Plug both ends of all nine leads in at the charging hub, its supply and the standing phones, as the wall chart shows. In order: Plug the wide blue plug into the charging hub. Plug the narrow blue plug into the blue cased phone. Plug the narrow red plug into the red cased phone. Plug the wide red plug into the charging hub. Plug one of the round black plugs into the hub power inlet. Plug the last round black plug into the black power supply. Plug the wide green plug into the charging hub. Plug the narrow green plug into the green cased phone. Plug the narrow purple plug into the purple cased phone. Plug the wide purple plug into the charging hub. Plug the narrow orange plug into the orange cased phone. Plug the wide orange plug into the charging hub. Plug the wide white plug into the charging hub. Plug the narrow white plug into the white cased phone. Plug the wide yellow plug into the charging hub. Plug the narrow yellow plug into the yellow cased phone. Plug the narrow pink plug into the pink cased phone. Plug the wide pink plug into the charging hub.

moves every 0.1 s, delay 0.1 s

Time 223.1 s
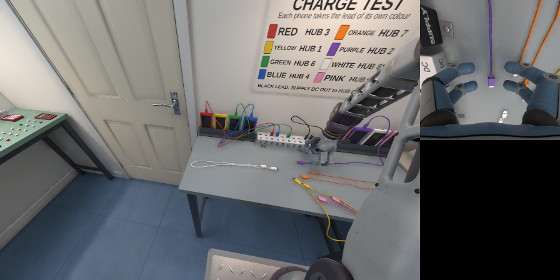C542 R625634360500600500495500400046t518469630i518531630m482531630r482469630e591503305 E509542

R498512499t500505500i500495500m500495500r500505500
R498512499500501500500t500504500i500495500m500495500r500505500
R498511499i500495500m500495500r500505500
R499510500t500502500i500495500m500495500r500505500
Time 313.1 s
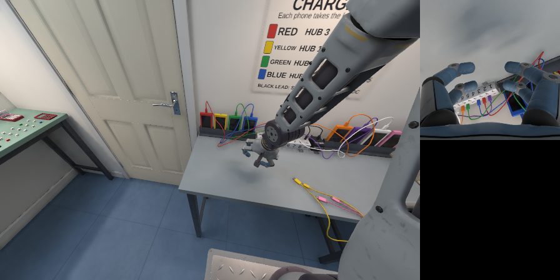C542 R550620351499592539413480545046t519469631i518531630m482531630r482469630e550479284 E509542

R458513487490471492500
R459513487489470492500
R459512487489468493500
R462511489489467493500
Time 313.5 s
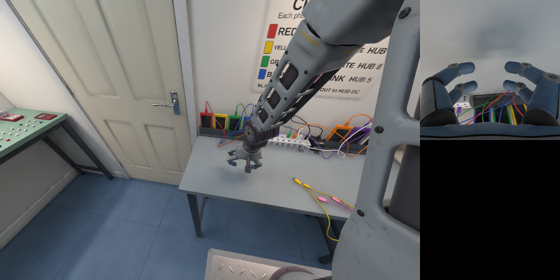C542 R532626345499597524400498504046t519469631i518531630m482531630r482469630e539482288 E509542

R469509490489469494500
R474508493489471495500
R481506495489474497500
R488504499491479499500
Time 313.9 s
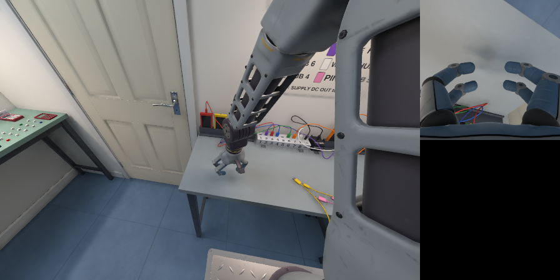C542 R521629342500599510406503467046t519469631i518531630m482531630r482469630e534484291 E509542

R494502500494485500500
R497502501496491500500
R499504500
R500505500
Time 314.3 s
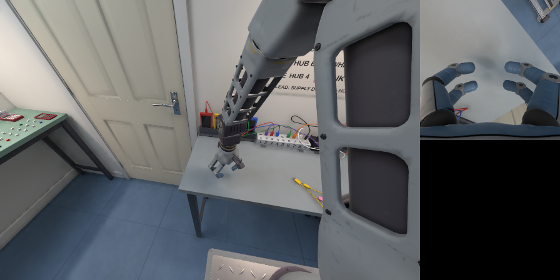C542 R517630341500600500416500446046t519469631i518531630m482531630r482469630e532487295 E509542

R501504500
hold
R500500500
hold
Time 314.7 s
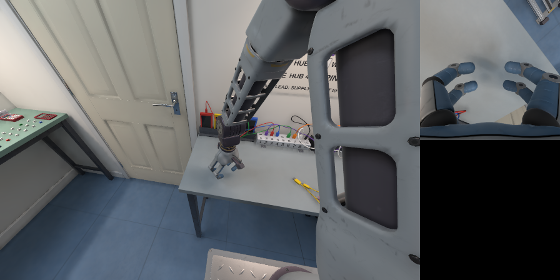C542 R517632341500600500416500446046t519469631i518531630m482531630r482469630e531488296 E509542

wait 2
B499498500
B499490500
B500479500
B500467500
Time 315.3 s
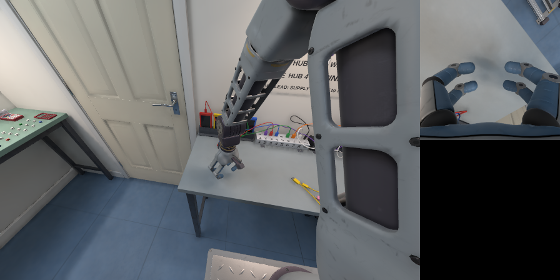C542 R517632341500600500416500446046t519469631i518531630m482531630r482469630e530488296 E509542

B499456500
B498447500
B498440500
R500500500 B498434500
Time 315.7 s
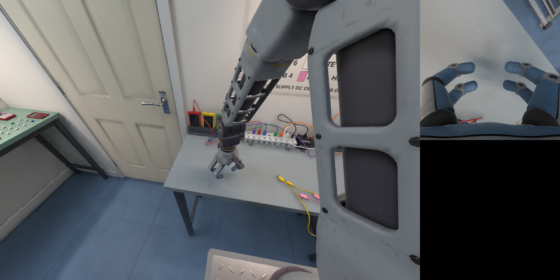C542 R517632341500600500416500446046t519469631i518531630m482531630r482469630e528488297 E509542

B499430499
B498428499
B498429500
B498431500
